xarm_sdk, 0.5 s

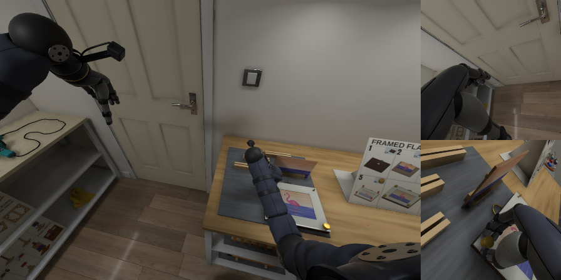R 467 -405 46, 0 0 -100, -21 -98 0, 16, tips 15 31 124, 24 62 125, 6 62 125, -10 43 56, -22 42 51. L 610 142 441, 0 0 -100, -100 0 0, 96, tips 15 12 123, 21 -106 124, 4 -106 125, -13 -107 122, -28 -104 102. Base. Camera 131 -24 686, 72 -21 -66, -28 -96 0
right.set_servo_cartesian([467.1, -404.9, 46.1, 179.9, 0.2, -12.0])
right.set_gripper_position(142)
right.move_thumb(14.8, 31.0, 124.5)
right.move_index(24.0, 61.7, 125.5)
right.move_middle(5.9, 62.1, 125.2)
right.move_ring(-9.8, 42.9, 56.1)
right.move_little(-21.8, 42.1, 50.6)
left.set_servo_cartesian([609.9, 142.4, 440.6, 180.0, 0.0, -89.7])
left.set_gripper_position(850)
left.move_thumb(15.1, 12.0, 123.1)
left.move_index(21.1, -105.7, 124.2)
left.move_middle(4.0, -106.2, 125.3)
left.move_ring(-12.5, -106.9, 121.5)
left.move_little(-28.1, -104.4, 102.2)
base.move(0.0, 0.0, 0.0)

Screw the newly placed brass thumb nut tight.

right.set_servo_cartesian([466.4, -405.5, 47.1, 180.0, 0.4, 43.3])
right.set_gripper_position(269)
right.move_thumb(14.8, 24.2, 124.4)
right.move_index(23.8, 69.5, 125.4)
right.move_middle(6.0, 69.3, 125.3)
right.move_ring(-9.8, 40.9, 60.1)
right.move_little(-20.9, 39.9, 55.8)
left.set_servo_cartesian([609.4, 142.2, 441.0, 180.0, 0.0, -89.7])
base.move(-0.1, -0.2, 0.0)
